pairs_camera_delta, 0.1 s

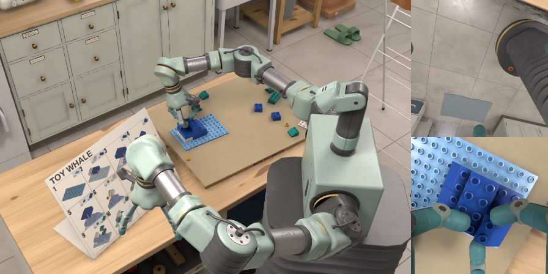R -71 -58 1940, 27 75 60, -87 46 -18, 29, tips 0 -19 130, 22 8 132, -23 11 132. L -133 211 1314, -1 73 68, 10 -68 73, 142, tips 0 82 147, 71 -41 147, -71 -41 147. Base. Camera 2253, 1 -73 -68

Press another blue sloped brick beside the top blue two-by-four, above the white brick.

R: position x=+0 y=+2 z=+2 rotation rx=-0.1 ry=-0.1 rz=+0.0 grip=-14 thumb thumb_x=+0 thumb_y=+0 thumb_z=+0 index index_x=-9 index_y=-1 index_z=-4 middle middle_x=+9 middle_y=-2 middle_z=-4 | L: position x=-1 y=+0 z=+0 rotation rx=+0.0 ry=+0.1 rz=-0.1 | base forward=+0 left=+0 turn_left=+0.0
